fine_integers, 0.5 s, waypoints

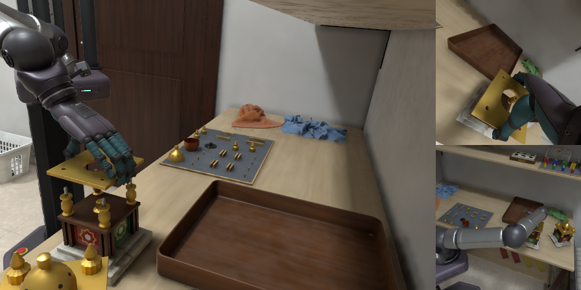R 692 2 191, -2 0 -100, 75 66 -1, 96, tips 15 -18 119, 20 117 116, 4 114 121, -13 116 116, -28 107 101. Camera 1263 -113 472, -77 52 -37, 53 84 8
69209,179,19133,-12977,-28463,135,9600,1509,-1759,11920,2020,11738,11607,431,11437,12149,-1265,11582,11591,-2808,10685,10051

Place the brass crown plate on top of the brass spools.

69487,-152,17855,-13104,-28453,155,9600,1299,633,12422,2119,10838,12007,462,10463,12346,-1211,10792,11915,-2832,10723,10011
